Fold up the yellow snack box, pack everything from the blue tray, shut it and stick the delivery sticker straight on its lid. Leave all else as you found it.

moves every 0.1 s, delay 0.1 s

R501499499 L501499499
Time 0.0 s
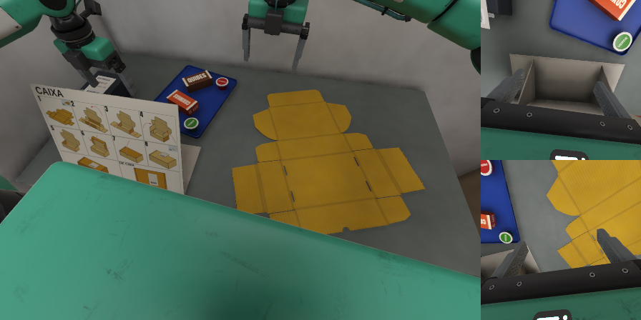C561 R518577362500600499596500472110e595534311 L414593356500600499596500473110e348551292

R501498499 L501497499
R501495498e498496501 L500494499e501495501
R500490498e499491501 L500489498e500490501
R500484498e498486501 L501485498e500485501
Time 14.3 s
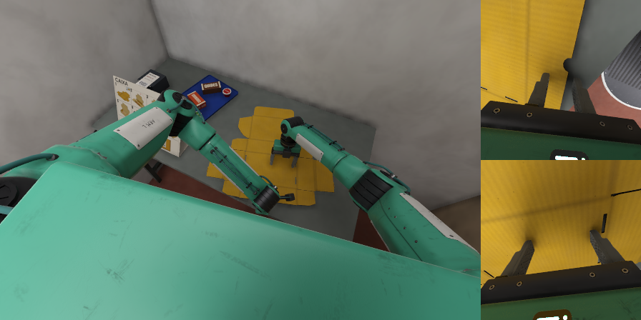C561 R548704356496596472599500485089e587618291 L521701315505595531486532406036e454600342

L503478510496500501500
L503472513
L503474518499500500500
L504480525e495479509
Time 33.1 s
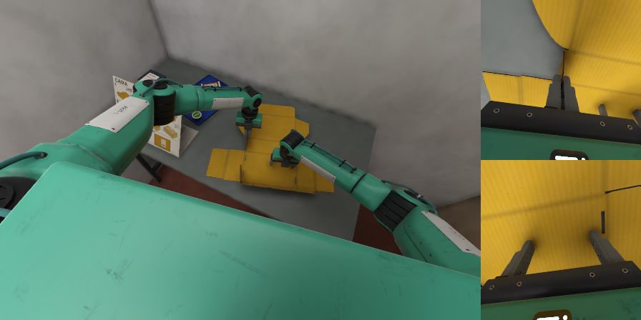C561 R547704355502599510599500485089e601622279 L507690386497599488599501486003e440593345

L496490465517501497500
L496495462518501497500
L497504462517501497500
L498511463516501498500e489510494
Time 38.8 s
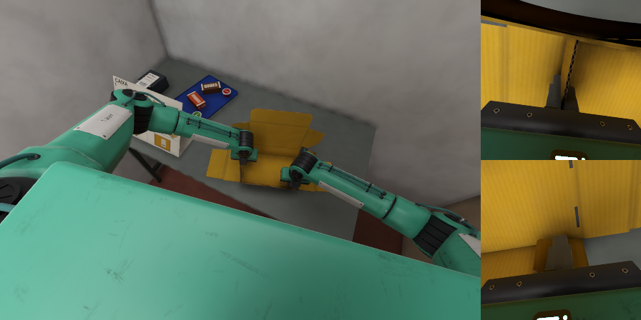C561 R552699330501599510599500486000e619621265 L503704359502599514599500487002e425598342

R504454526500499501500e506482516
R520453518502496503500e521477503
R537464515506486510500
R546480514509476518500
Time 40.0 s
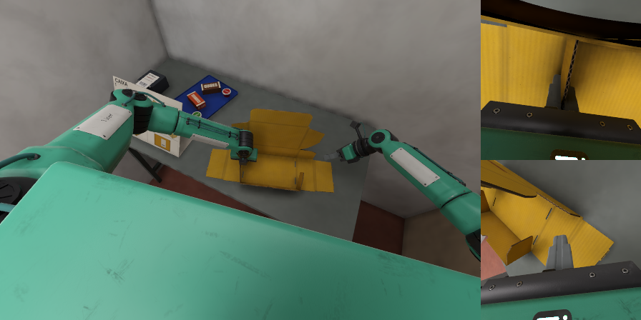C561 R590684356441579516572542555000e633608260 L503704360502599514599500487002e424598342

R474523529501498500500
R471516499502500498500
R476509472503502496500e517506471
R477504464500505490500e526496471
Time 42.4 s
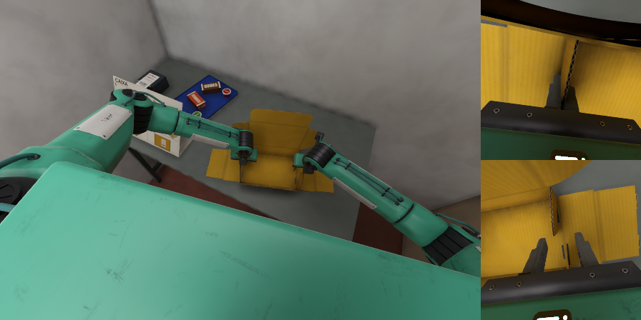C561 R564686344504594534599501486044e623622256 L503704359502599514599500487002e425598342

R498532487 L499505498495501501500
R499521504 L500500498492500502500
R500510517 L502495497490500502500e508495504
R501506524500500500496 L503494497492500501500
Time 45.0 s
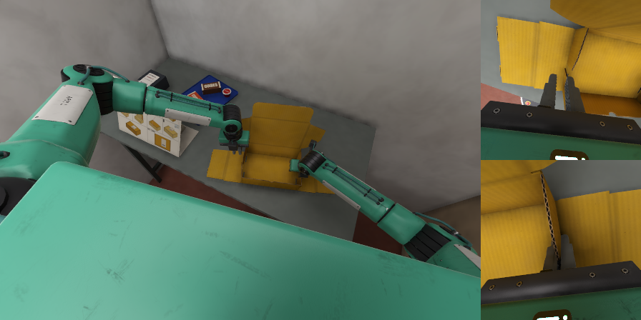C561 R565704350504594535599500487002e616627259 L492677357510599501599490486014e408582344

L443518495497501491500
L444521495498501491500
L448525495498500491500e461498472
L460536497498500491500
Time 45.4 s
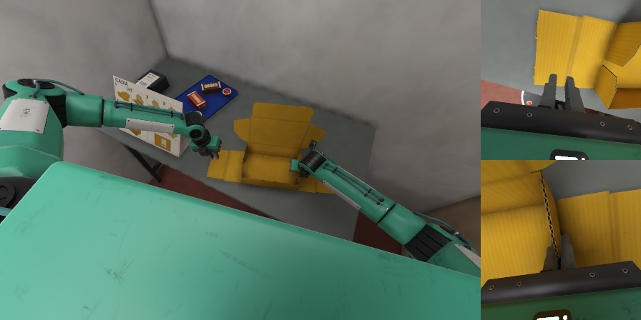C561 R566704350504594535599500487002e616627259 L469685354524597497596476485014e384582332

L475544500498501492500
L488532500499501495500
L497511500
hold
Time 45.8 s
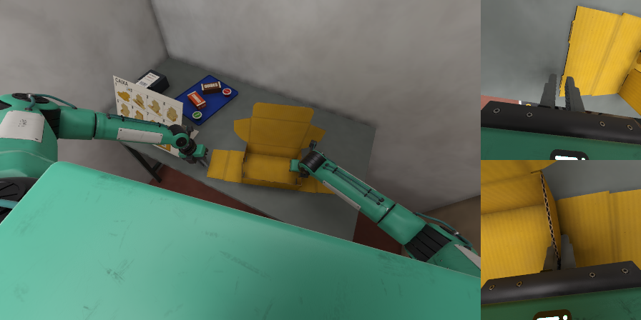C561 R566704350505594535599500487002e617627259 L459699354534594495593466485014e378586325

hold
hold
L501500500
R502509497501500502500 L501502500500500500494
R502503496501500504500 L501504499
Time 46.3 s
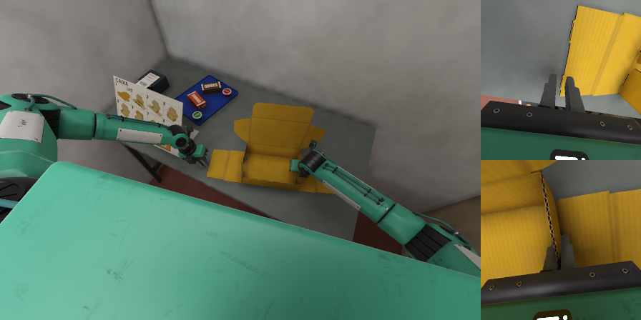C561 R566704350505594535599500486002e616627259 L459699354534594495593466485014e378587325

R503499496501500507500 L500506499500500500486
R503498496502500509500 L500507498
R502498497502500508500 L500505497
hold
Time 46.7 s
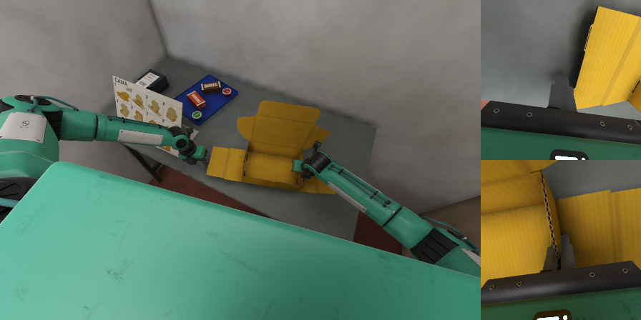C561 R566703348497593536599509487002e619626254 L458702353534594495593466486000e378588324

L505500498
L514500497
R499500499500500499500 L522492498500500499500
R499500499499500494500 L523478500499501497500e506494508
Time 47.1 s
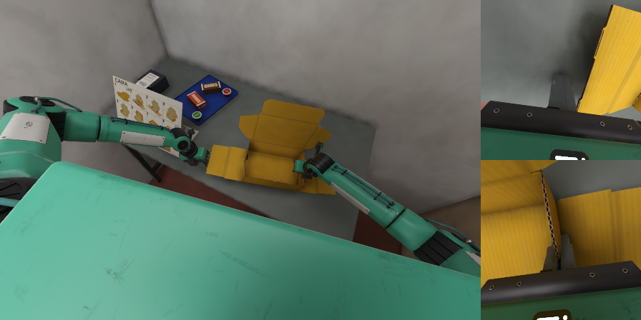C561 R566703348494593537598512487002e620626254 L461703353534594495593466486000e380589325

R498503499499500492500 L529469502499500495500e505490509
R495509499500500494500 L540471500499500493500
R498512499500501497500 L540477500499500492500
R498513498 L534481502499500493500
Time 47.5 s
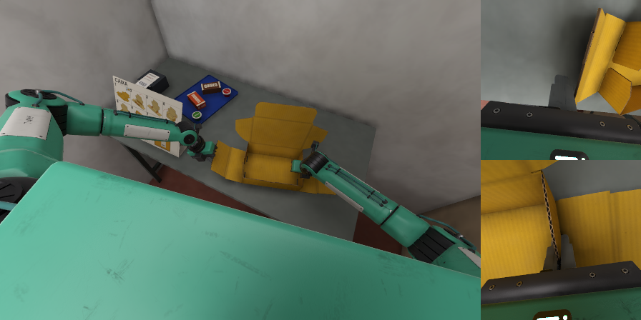C561 R566704349504594535599501486002e617627257 L473693353540592494590460486000e382586328

L526486504499500495520
R499513498501500500500 L524488505499500495500
L526491502499500495540
L530496498499500495540e516506508
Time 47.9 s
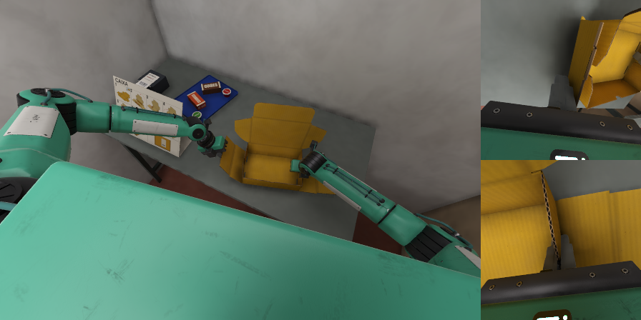C561 R566704350505594535599500486002e616627258 L485686355548588492586452486000e386588331

L537497495499500492540
L544492493498500487540
L540492493499500492506
L529496495501500505500
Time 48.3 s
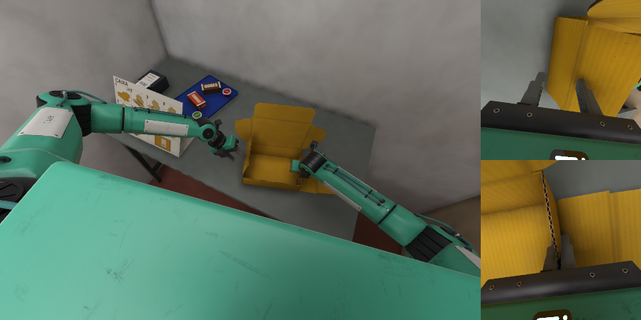C561 R566704350504593535599501486002e616627258 L499684354558581491580442488060e392592333

L519504496504500521500
L512509499509500533511
L507513502514498536500e562489527
L502516505518497531500e559496519
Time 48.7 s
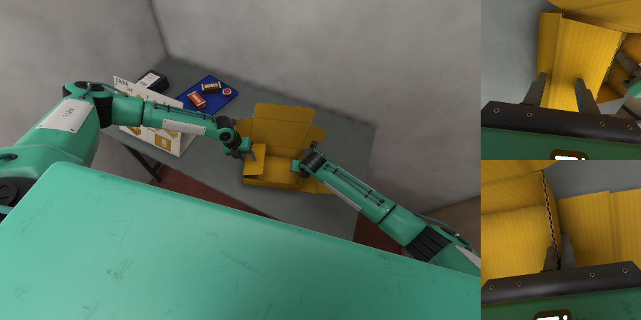C561 R567704350505593535599500486002e617627258 L508685352537593495591463484047e408590341

L498518507519496522500
L495521509519497512500
L492524511518498505492
L490524511517499501500
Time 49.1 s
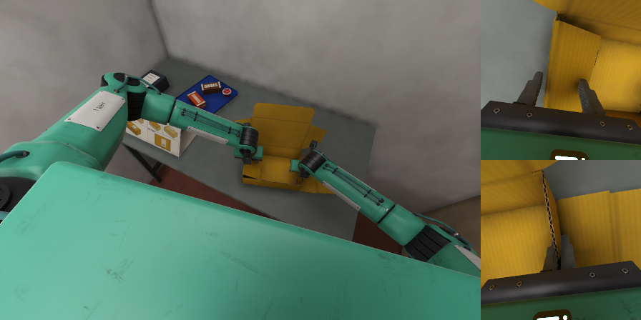C561 R566704350505593535599500486002e616627259 L509690354507598521599497483057e425590347

L493517509516499499482
L494512506515499499500e501513494
L495508505511500499489
L495504503
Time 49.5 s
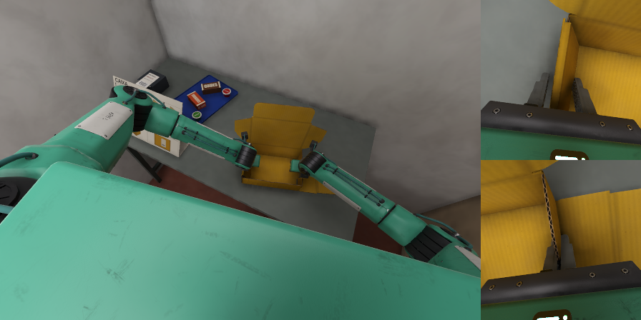C561 R566704350505593535599500486002e616627258 L506698357507590543599500485038e426597343

L494500502501499502473
L494496502501497505500
L493494502501496507500
hold
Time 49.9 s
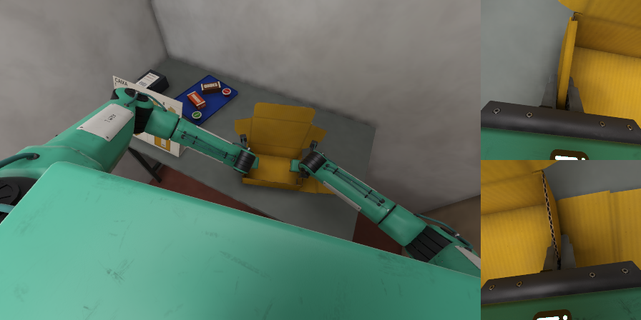C561 R566704350504593536599501486002e616627258 L505698358505588546599502485010e425598343

hold
hold
R500507498500500498520 L499499499500499501500
R500498498 L503498497500501499500
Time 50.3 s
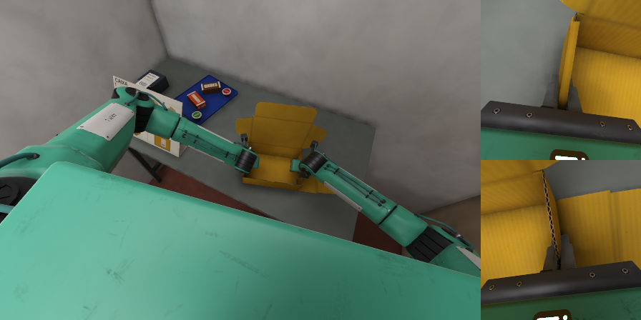C561 R565704350503593536599502486002e616627258 L504697358504588547599503486009e426597343

R500478498e507492503 L504498496500501498500
R500455498500500500495e515485504
R504441495497499504500e521479503
R510443492494499508492e524477500
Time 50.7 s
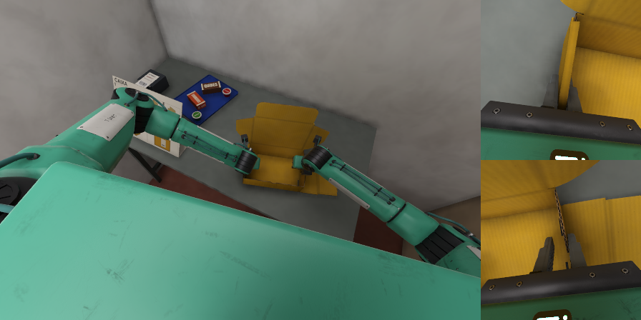C561 R566691348503594535599502486017e620624257 L506697356505588547599502485009e425598341

R528461488492499510500
R546485485491498511500
R557505484491498511500
R559514484492499511500
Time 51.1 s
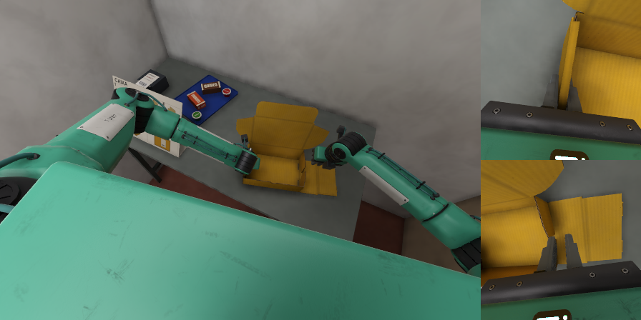C561 R580679343489597523598515487014e632615252 L505697356505588547599502485009e425598342

R557520485492499511500
R554525486492499510500
R541537490492499510500
R527545493492499510500
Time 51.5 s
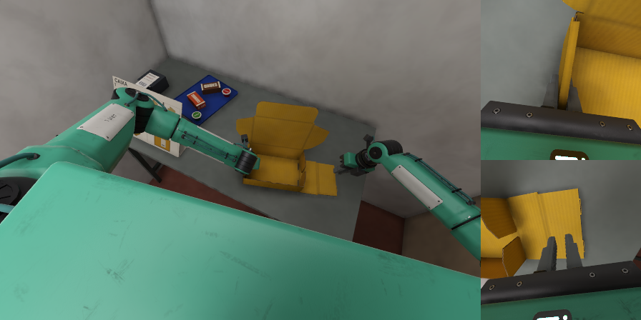C561 R603689338473596512595528486014e638610244 L505697356505588547599502485009e425598342

R511532496495499506500
hold
hold
hold
